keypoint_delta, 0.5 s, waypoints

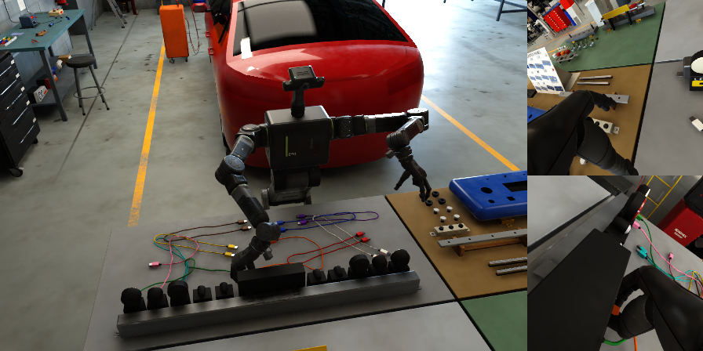R -110 1146 1037, 3 99 -12, -99 1 -15, 13, tips 15 30 124, 23 58 125, 6 58 124, -11 43 56, -22 42 51. L 563 976 1331, -9 99 -10, -75 0 66, 96, tips 15 12 123, 24 -105 124, 6 -106 125, -10 -40 66, -21 -39 60. Base. Camera 1191, -2 55 84, 100 3 0

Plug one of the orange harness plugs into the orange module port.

R502499487489500499514500503t501521493i498489496m500492496r500500500l500500500 L500500500t500500500i500500500r500500500l500500500 B500500500
